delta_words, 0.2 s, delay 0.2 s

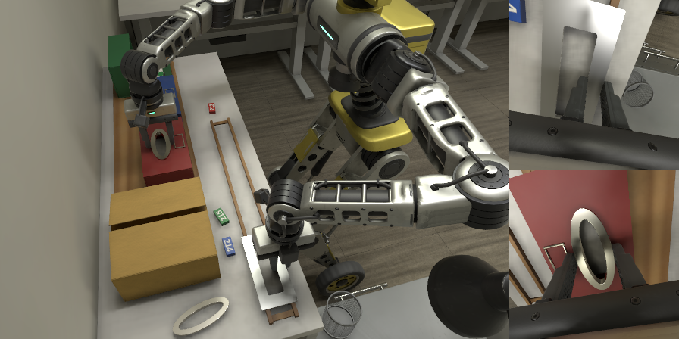R -237 616 663, 0 100 0, -96 0 -26, 47. L 56 688 367, 0 100 0, 97 0 26, 19. Base. Camera 711, 0 74 68, 100 0 0

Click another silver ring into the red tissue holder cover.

R down 3 open 15 L right 0 tipaway 0 close 19 B500500500
